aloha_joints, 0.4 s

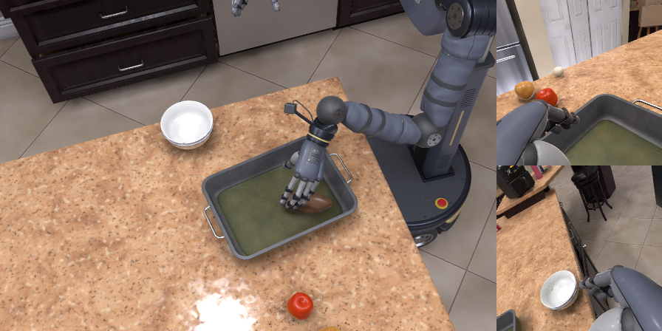R joints 59 42 -51 125 -136 73 -59, 542 -52 305, 23 81 -53, 88 -41 -23, 96, tips 15 -12 123, 21 106 124, 4 106 125, -13 107 122, -28 104 102. L joints 15 17 1 110 -18 -85 77, 580 392 126, 51 -3 -86, -28 -95 -13, 96, tips 15 12 123, 21 -104 125, 4 -107 125, -12 -107 121, -28 -103 103. Torso joints 830. Camera 780 1188 1551, -7 -52 -85, -97 23 -6
[0.270, 0.298, 0.021, 1.916, -0.307, -1.486, 1.350, 1.00, 0.015, 0.012, 0.123, 0.021, -0.104, 0.125, 0.004, -0.107, 0.125, -0.012, -0.107, 0.121, -0.028, -0.103, 0.103, 1.031, 0.736, -0.896, 2.179, -2.382, 1.274, -1.035, 1.00, 0.015, -0.012, 0.123, 0.021, 0.106, 0.124, 0.004, 0.106, 0.125, -0.013, 0.107, 0.122, -0.028, 0.104, 0.102, 0.830]

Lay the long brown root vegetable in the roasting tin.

[0.185, 0.343, 0.108, 2.207, -0.233, -1.686, 1.263, 1.00, 0.015, 0.012, 0.123, 0.021, -0.106, 0.125, 0.004, -0.107, 0.125, -0.013, -0.106, 0.122, -0.028, -0.104, 0.102, 1.030, 0.736, -0.896, 2.179, -2.383, 1.274, -1.035, 1.00, 0.015, -0.012, 0.123, 0.021, 0.106, 0.124, 0.004, 0.106, 0.125, -0.013, 0.107, 0.122, -0.028, 0.104, 0.102, 0.830]
